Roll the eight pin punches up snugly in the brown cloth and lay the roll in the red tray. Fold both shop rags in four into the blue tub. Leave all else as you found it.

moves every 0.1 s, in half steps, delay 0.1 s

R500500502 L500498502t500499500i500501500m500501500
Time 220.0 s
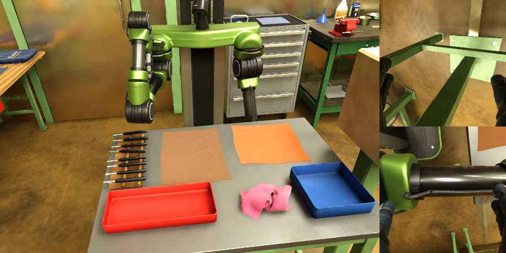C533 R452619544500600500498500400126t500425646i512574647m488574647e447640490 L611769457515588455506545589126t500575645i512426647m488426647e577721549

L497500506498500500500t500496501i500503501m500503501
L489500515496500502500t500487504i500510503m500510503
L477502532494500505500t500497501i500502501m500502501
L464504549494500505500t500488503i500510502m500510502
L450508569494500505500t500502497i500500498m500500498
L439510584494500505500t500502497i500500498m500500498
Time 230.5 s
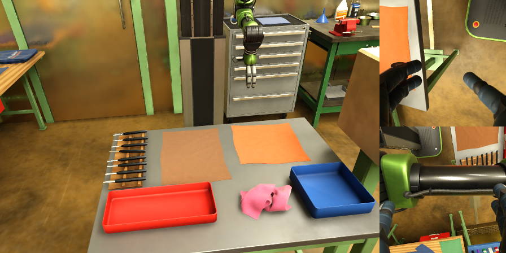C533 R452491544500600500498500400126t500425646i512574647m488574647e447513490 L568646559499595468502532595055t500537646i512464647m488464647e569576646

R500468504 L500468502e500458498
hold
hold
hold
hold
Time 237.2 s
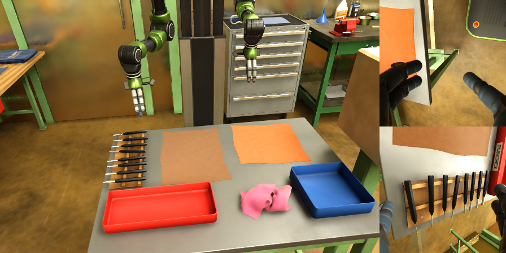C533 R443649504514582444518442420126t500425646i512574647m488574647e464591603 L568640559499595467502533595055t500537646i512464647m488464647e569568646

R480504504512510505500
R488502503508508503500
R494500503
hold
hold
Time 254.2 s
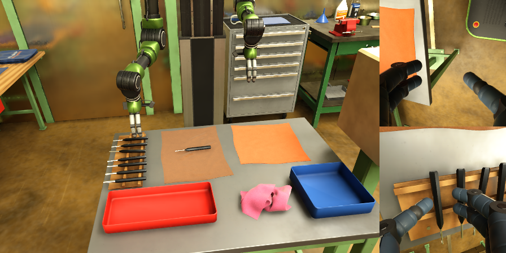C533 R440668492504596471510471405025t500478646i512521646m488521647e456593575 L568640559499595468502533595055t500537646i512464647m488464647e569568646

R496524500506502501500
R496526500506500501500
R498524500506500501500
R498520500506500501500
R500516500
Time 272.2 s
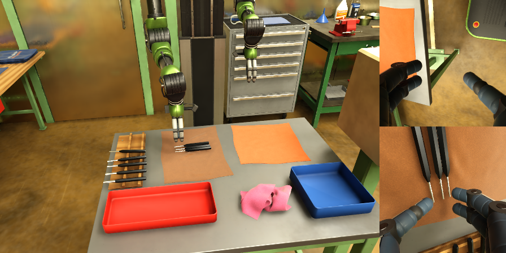C533 R482666480503595470507470405025t500478645i512520647m488520646e463591562 L568640559499595468502532595055t500537646i512464647m488464647e569568646

R384498478500506502500
R381500476500508502500
R381502474502508502500
R383506476502508502500
R392506479502508502500
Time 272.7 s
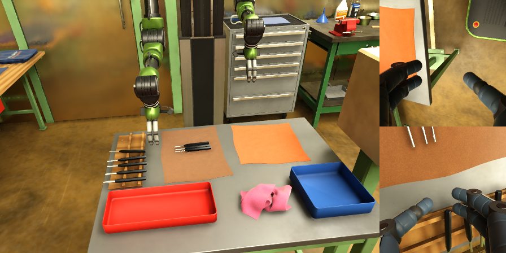C533 R458666475501595470502470405025t500478645i512520647m488520646e458590559 L568640559499595468502532595055t500537646i512464647m488464647e569568646

R410506484500508502500
R433508488500508502500
R459510492502504502500
R478514498506502501500
R490518501508500499500
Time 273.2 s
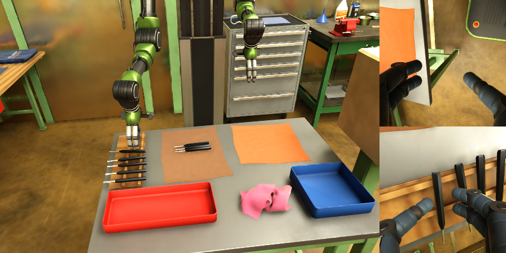C533 R441668471500596471498471404025t500478645i512520647m488520646e453588553 L568640559499595468502532595055t500537646i512464647m488464647e569568646

R494522501508500499500
R496524500508500499500
R498524500
R498520502508502501500
R500514502
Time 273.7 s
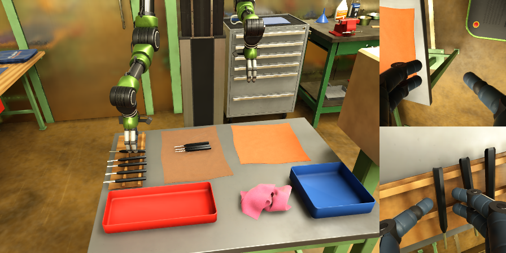C533 R440672471500597476498476403025t500478645i512520647m488520646e452586548 L568640559499595468502532595055t500537646i512464647m488464647e569568646

R500508500506500499500
hold
hold
R500498502500500500500
hold
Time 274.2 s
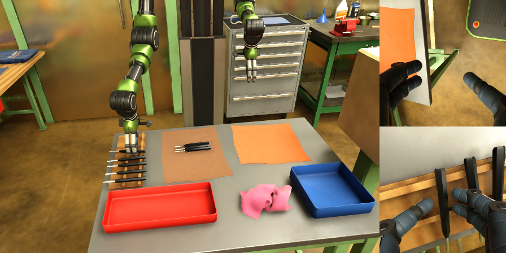C533 R440675471500598480498480402025t500478645i512520647m488520646e452585544 L568640559499595468502532595055t500537646i512464647m488464647e569568646

R500498502
Rt500505500i500495500m500495500
hold
Rt500505500i500495500
Rt500505500i500495500m500495500
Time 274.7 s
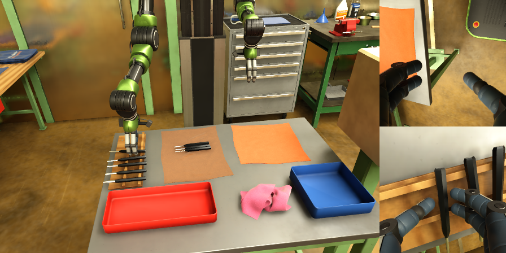C533 R440675471500598480498480402018t500482645i512517647m488517646e452585544 L568640559499595468502532595055t500537646i512464647m488464647e569568646

Rt500505500i500495500m500495500
Rt500505500i500495500m500495500
Rt500503499i500497499m500498499
Rt500509496i500493497m500494497
Rt500515493i500488495m500489495
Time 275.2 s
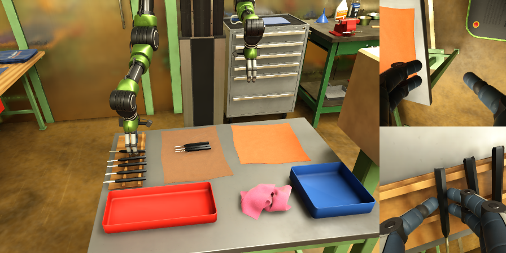C533 R440674471500598480498480402010t500486646i512513647m488513647e452585544 L568640559499595468502532595055t500537646i512464647m488464647e569568646

Rt500515492i500488494m500488495
Rt500515493i500487494m500487495
hold
hold
R500492502496500500500
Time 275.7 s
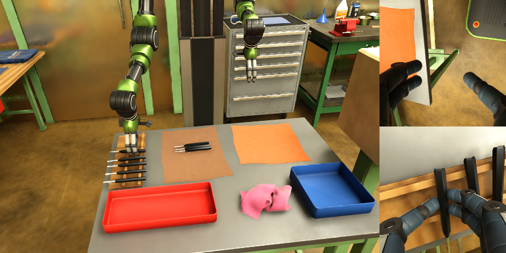C533 R440675471500598480498480402008t500488645i512513646m488513646e452585544 L568640559499595468502532595055t500537646i512464647m488464647e569568646

R500484502492500501500
R500474504490500501500
R502466504490500501500
R503464506490500501500
R506468503490500501500
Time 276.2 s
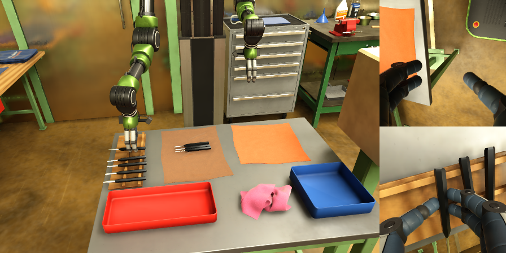C533 R440671471499597475498475403008t500488645i512513646m488513646e452587549 L568640559499595468502532595055t500537646i512464647m488464647e569568646

R516476505492496501500
R533482507494492501500
R559488511498488500500
R584490515498488498500
R604492521498488498500
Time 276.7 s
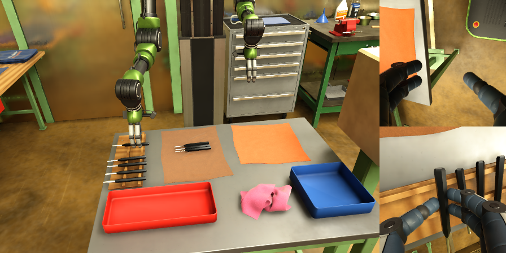C533 R445667472500596471502471404008t500488645i512513646m488513646e454589555 L568640559499595468502532595055t500537646i512464647m488464647e569568646

R619492524498488498500
R623494523498486500500
R623496523498486500500
R618500522500490500500
R617502524
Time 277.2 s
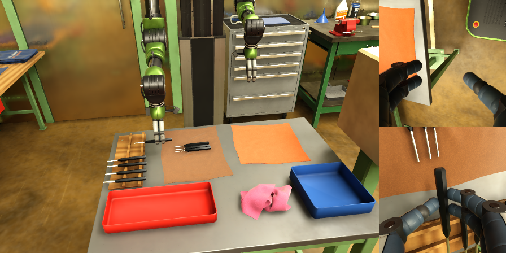C533 R469666476503595469510469405008t500488645i512513646m488513646e460591560 L568640559499595468502532595055t500537646i512464647m488464647e569568646

R619506524502496498500
R621508524504498500500
R618512522
R608512521504498500500
R590514516
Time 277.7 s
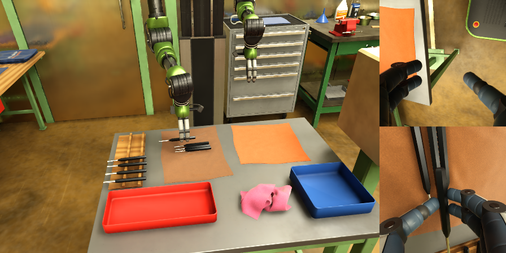C533 R492668480503596471512471405008t500488645i512513646m488513646e465590560 L568640559499595468502532595055t500537646i512464647m488464647e569568646

R567514512504498498500
R543516508
R522516504506500499500
R510518503508500499500
R506516501508500501500
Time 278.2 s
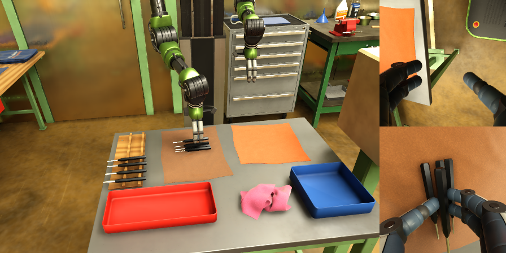C533 R504671482503596474513474404008t500488645i512513646m488513646e470589556 L568640559499595468502532595055t500537646i512464647m488464647e569568646

R504514500508500501500t500514494i500486494m500486494
R502512500508500501500
hold
R500502502
hold
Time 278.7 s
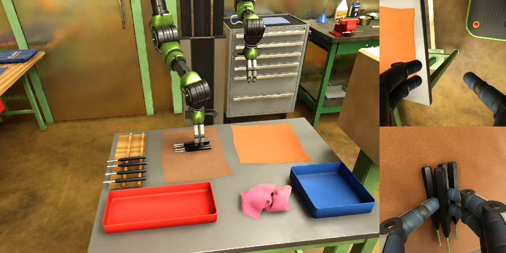C533 R504674482503598479513479403008t500488645i512513646m488513646e472587551 L568640559499595468502532595055t500537646i512464647m488464647e569568646

hold
hold
hold
hold
Rt500510496i500490496m500489496
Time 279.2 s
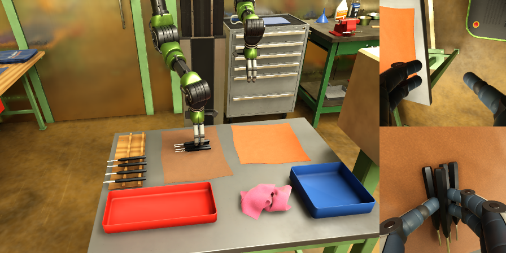C533 R504674482503598479513479403008t500488645i512513646m488513646e472586551 L568640559499595468502532595055t500537646i512464647m488464647e569568646

Rt500503499i500496499m500496499
Rt500499500i500501500m500501500
Rt500498500i500502500m500502500
Rt500497500i500503500m500503500
Rt500497500i500503500m500503500
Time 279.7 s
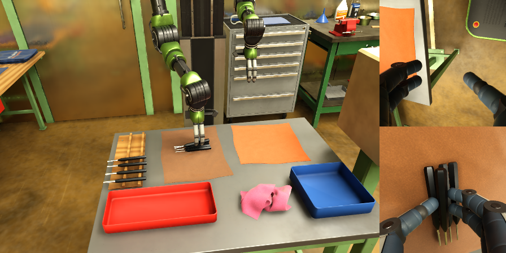C533 R504674482503598479513479403012t500485645i512515647m488515647e472586551 L568640559499595468502532595055t500537646i512464647m488464647e569568646

Rt500497500m500503500
hold
Rt500498500
hold
hold
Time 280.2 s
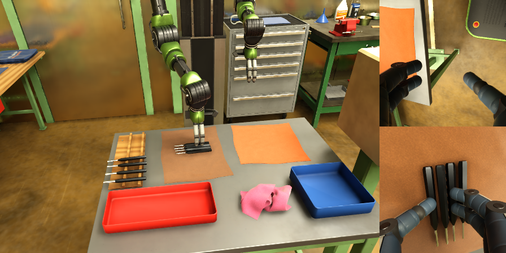C533 R504674482503598479513479403018t500482645i512518647m488518647e472586551 L568640559499595468502532595055t500537646i512464647m488464647e569568646

hold
hold
R498492500t500497501i500503500m500502500
R498482502496500498500t500496501
R496474502494500499500t500496501m500502500
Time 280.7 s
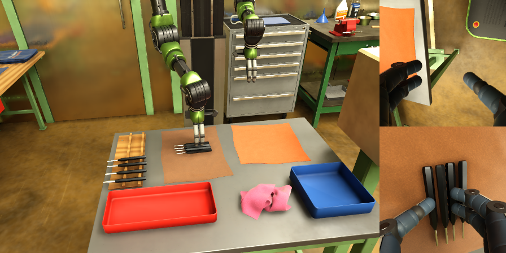C533 R504673482503598479513479403021t500480645i512519647m488519647e472587551 L568640559499595468502532595055t500537646i512464647m488464647e569568646

R492470503t500499500
R482472498494498499500
R467476491
R442482483496498500500
R419484473496500500500
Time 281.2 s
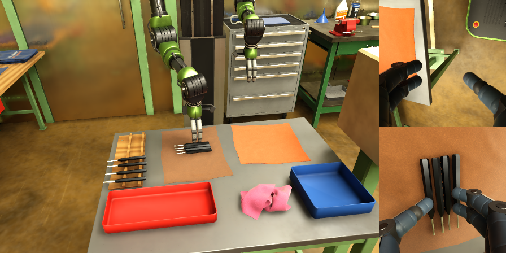C533 R501668481504597476513476404025t500478645i512520647m488520647e470588555 L568640559499595468502532595055t500537646i512464647m488464647e569568646

R397488465
R382490460496500500500
R378492458
R380494460
R384496460
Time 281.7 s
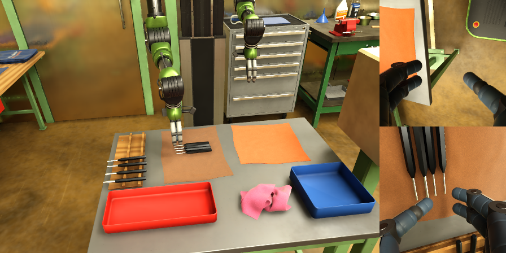C533 R480666474504596474514473405025t500478645i512520647m488520647e464589554 L568640559499595468502532595055t500537646i512464647m488464647e569568646

R384498460
R382500458500498500500
R380504458
R384504460
R392506463500500502500
